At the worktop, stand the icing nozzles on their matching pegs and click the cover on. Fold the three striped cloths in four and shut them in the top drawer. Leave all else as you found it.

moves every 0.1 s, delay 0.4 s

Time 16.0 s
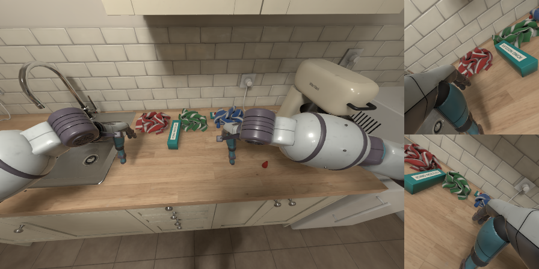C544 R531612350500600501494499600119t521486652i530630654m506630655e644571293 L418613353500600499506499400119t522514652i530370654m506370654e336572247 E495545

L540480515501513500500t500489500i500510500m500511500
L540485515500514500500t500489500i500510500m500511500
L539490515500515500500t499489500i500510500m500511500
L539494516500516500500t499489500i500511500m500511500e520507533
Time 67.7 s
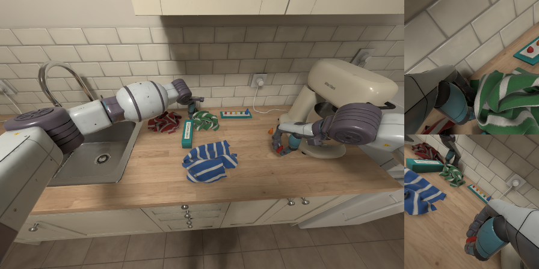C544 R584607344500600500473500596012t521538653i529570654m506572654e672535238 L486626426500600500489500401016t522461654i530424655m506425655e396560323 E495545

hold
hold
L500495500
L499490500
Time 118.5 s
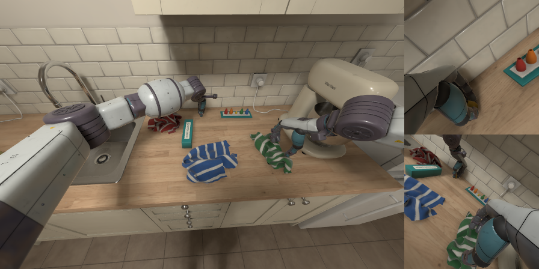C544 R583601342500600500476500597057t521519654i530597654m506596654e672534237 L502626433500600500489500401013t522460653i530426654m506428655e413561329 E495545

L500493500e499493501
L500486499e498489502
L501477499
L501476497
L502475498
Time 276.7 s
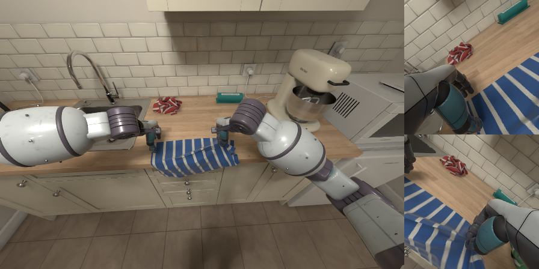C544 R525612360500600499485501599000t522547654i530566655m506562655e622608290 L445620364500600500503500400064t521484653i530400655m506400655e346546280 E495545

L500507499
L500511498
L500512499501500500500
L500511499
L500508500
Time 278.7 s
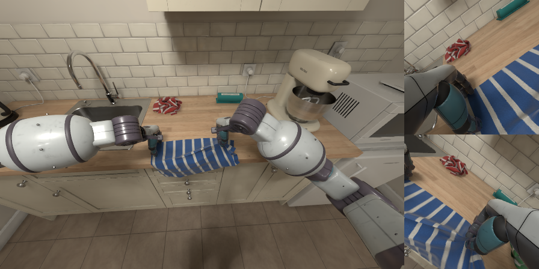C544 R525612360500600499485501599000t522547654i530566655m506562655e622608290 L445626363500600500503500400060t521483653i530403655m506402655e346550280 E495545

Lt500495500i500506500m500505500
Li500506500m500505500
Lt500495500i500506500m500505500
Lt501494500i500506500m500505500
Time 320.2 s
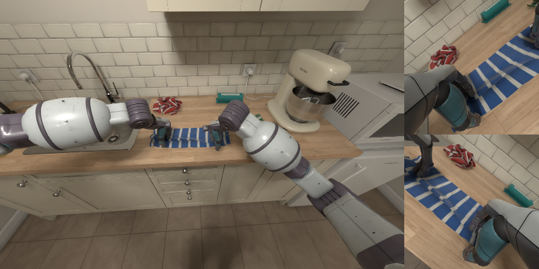C544 R519624368501599489483511598044t521526653i530590655m506591654e611616292 L454625373498599490489490401044t522474653i530410654m506410654e354547292 E495545

R501500490 L500500490
R500499489 L500501488
R500499489 L500501489500499499500
R500500490 L501501489
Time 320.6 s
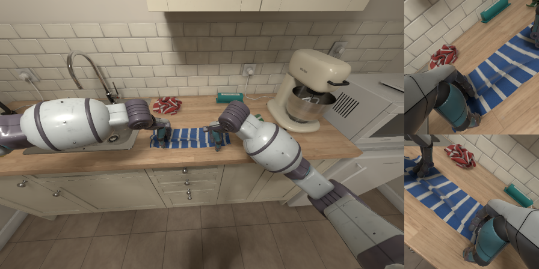C544 R519624366501599489483511598044t521526653i530590655m506591654e612616291 L454625371498599490489490401044t522474653i530410654m506410654e353547291 E495545

R500501490 L501500489
R501501490 L500500490
R501500490 L500500490e497497497
R501498491501499499500 L501499490
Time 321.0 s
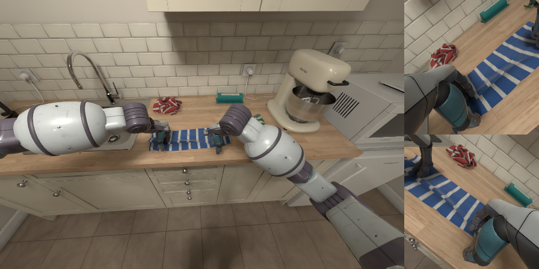C544 R519624361501599489483511598044t521526653i530590655m506591654e613617289 L454625366499599490490490401044t522474653i530410654m506410654e352548289 E495545

R501496491 L501497490
R501491491500500500500 L501491490
R501488492 L501488490
R502484494502497501500 L500484491502502500500
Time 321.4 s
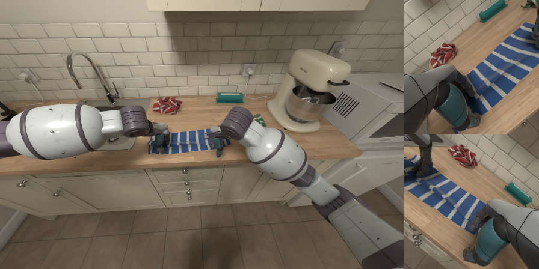C544 R519623357502599490483510598044t521526653i530590655m506591654e614617288 L454624361499599490490490401044t522474653i530410654m506410654e350547287 E495545

R503482495504494501500 L499482493504503500500
R506480497505492501500 L498480495505504499500
R508479499505492501500 L497480496505504499500e492491487
R507482499504494501500 L497483497505503499500
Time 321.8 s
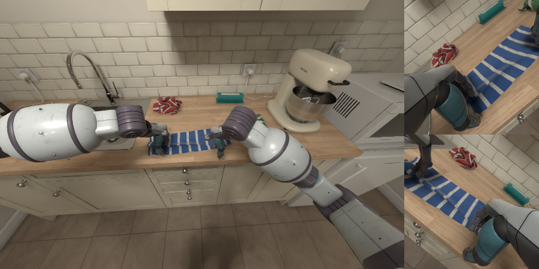C544 R520618353501600491481509598044t521526653i530590655m506591654e615616288 L454620357499600491489491401044t522474653i530410654m506410654e348545284 E495545

R506487499503496501500 L498487498503502500500
R503494500 L498494499501501500500
hold
hold
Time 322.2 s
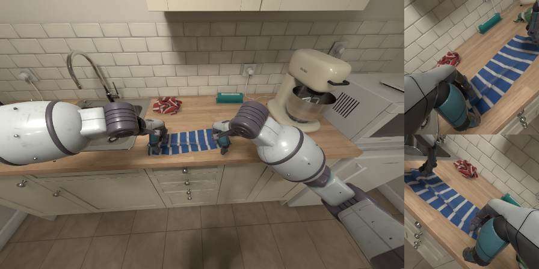C544 R522610353501600499471501596044t521526653i530590655m506591654e621612287 L453612356500600499483499401044t522474653i530410654m506410654e345543280 E495545

hold
R499500511499500500500 L500500508499500500500
R498500524497500499500 L500500516497500501500
R496502536494500499500 L500502524494500501500
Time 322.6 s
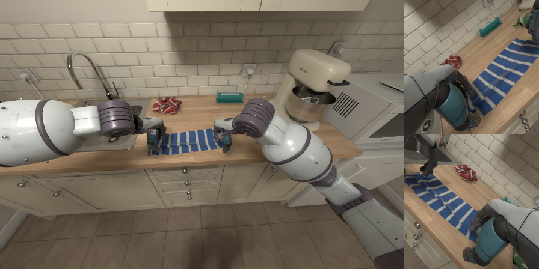C544 R523609353500600500469500595044t521526653i530590655m506591654e622611286 L453610356500600500483500402044t522474653i530410654m506410654e344542278 E495545

R495504542493500498500 L499504528493500501500e513494521
R496505542493500498500e482490526 L499505528493500501500
R496504536494500498500 L500504524493500501500
R497504529495500498500 L500505518493500501500
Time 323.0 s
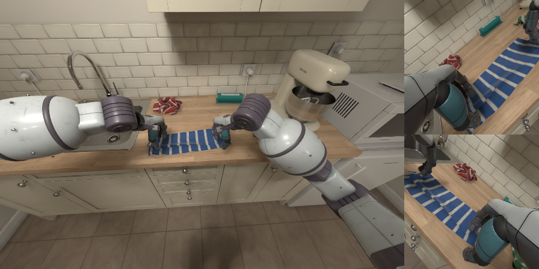C544 R522609362501600496469505595044t521526653i530590655m506591654e618610292 L453610362499600496483496402044t522474653i530410654m506410654e347542283 E495545

R497508523495500498500 L501507513494500501500
R497510520497500499500 L501510510496500501500
R497513516499500500500 L501513508
R497517511 L500517505
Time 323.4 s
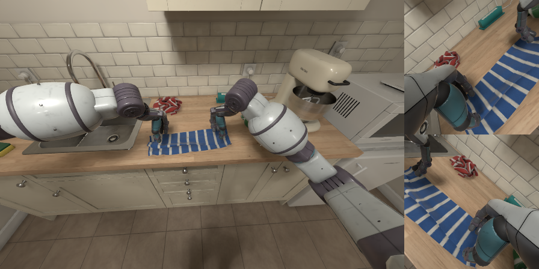C544 R521611376505599485470516594044t521526653i530590655m506591654e610606302 L453612371498599484483484403044t522474653i530410654m506410654e353540291 E495545

R497518507 L500517503
R498516503 L500515501
R500513501 L500513500
R500511500 L500511500
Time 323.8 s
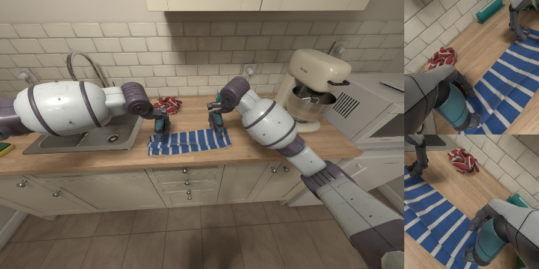C544 R520617383505598481470520593044t521526653i530590655m506591654e606607304 L453618374497598480483480404044t522474653i530410654m506410654e355542294 E495545

R500509500 L500508500
R500506500 L500505500
R500503500 L500504500
Le500497501
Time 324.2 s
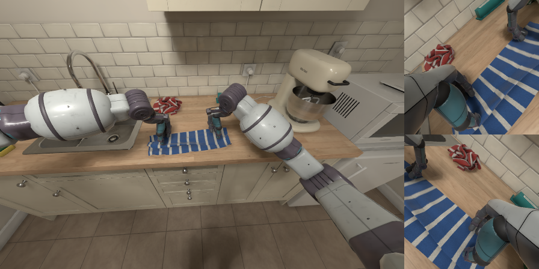C544 R520623384505598482470519593044t521526653i530590655m506591654e606609303 L453624375497598481483481403044t522474653i530410654m506410654e356545295 E495545

hold
hold
Li500499501
R500502499 L500501499
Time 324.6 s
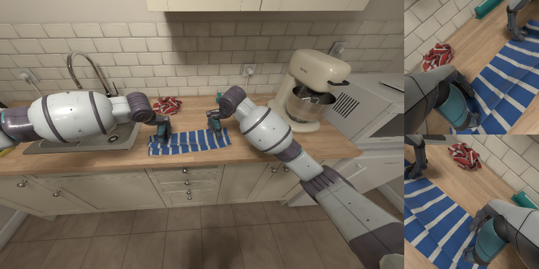C544 R520624385505598482470519593043t521526653i530590655m506590654e606609302 L453625375497598481483481403044t522474653i530410654m506410654e356546295 E495545

R501502495 L500501495
R502502490 L501502490
R502502484i500501500 L501502485i500499500
R502501479m500500501 L501502481
R502501477 L502502479
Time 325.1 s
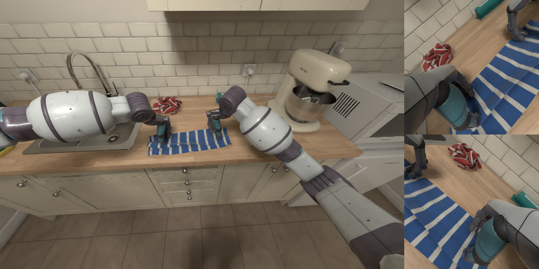C544 R520624384505598482470518594043t521526653i530590654m506590654e607610302 L453625375497598482483481403044t522474653i530410655m506410654e356545294 E495545

R502501477i501501500 L502502479
R502502477 L502502479
R503502478m501500500 L502502479e495498493
R503501478 L502502479e495498493
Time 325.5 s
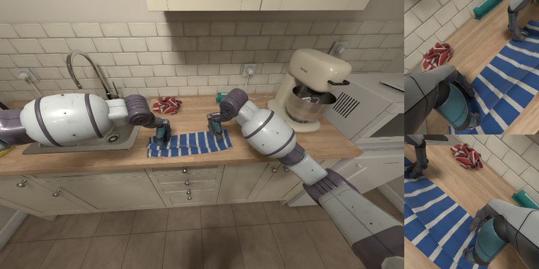C544 R520624377505598483470518594044t521526653i530590654m506591655e610611298 L454624368497598482483482403044t522474653i530409655m506410654e353545291 E495545

R502501477 L501502479e495499493
R502501477 L502502479e495501493
R502501477i499499501 L502502479e495501493
R502501478m499500500 L501502479e495501493
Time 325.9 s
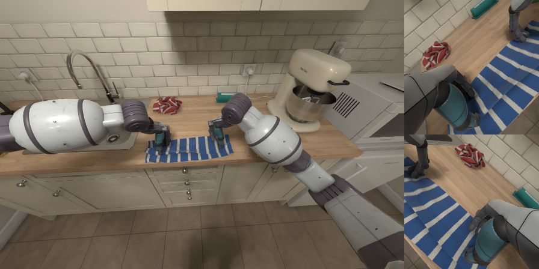C544 R521624368505598483470518594044t521526653i530591654m506590655e613613293 L454625360497598482483482403044t522474653i530409655m506410654e351545288 E495545

R502501478 L501502479e495501493
R502501479 L502502480e496501494
R502501481 L502502482i500501500e497500495
R502502485 L501502486
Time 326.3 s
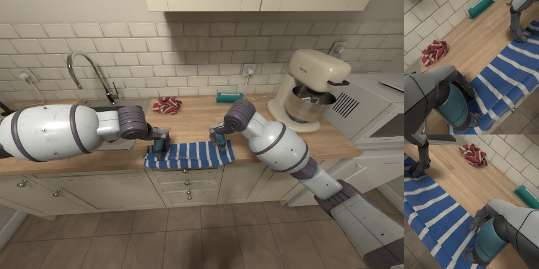C544 R522624358505598483470518594044t521526653i530591655m507590655e617614289 L455625351497598482483482403044t522474653i530409655m506410654e348546285 E495545

R501502489i500500499 L500502490
R500501494 L500502494
R500501498
hold
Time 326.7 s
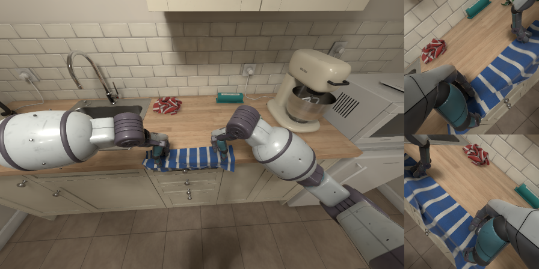C544 R522624350505598483470518594044t521526653i530590655m506590655e619615285 L455625344497598482483482403044t522474653i530410655m506410654e347546282 E495545

Ri500501500 Li501499500
hold
hold
Rm500501500
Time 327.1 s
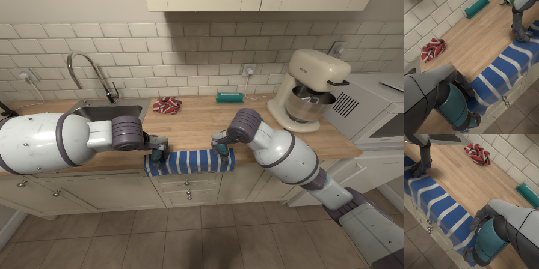C544 R522624348505598482470518594043t521526653i530590654m506590655e620615285 L456625342497598482483481403044t522474653i530411655m506410654e347546282 E495545

hold
Ri501501501 Li500498500
Rm501501500
hold
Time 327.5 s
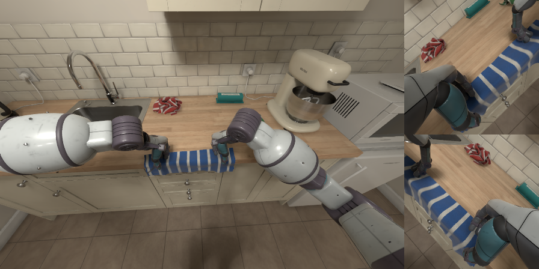C544 R522624348505598482470519593044t521526653i530590654m506590655e620615285 L455625342497598482483481403044t522474653i530411654m506410654e347546282 E495545

Li499498501
Ri500501500
R500501504m499500500 L500501503
R499501510500499500500 L499502507500499500500
